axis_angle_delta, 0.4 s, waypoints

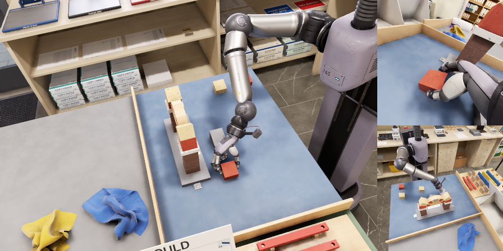R 569 22 23, 13 48 -87, 97 -26 0, 43, tips 13 10 104, 20 65 105, 6 65 105, -8 34 49. Base. Camera 898 499 868, -27 -63 -73, -86 49 -10

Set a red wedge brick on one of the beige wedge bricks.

position: 0.1 -0.4 8.3; rotation: -0.15 0.33 -0.93 0.6; gripper: 2.8; thumb: 0.1 2.3 -0.4; index: -0.1 -1.1 -0.2; middle: 0.0 -1.2 -0.3; ring: 0.0 0.1 -0.1
base: 0.0 0.0 0.0
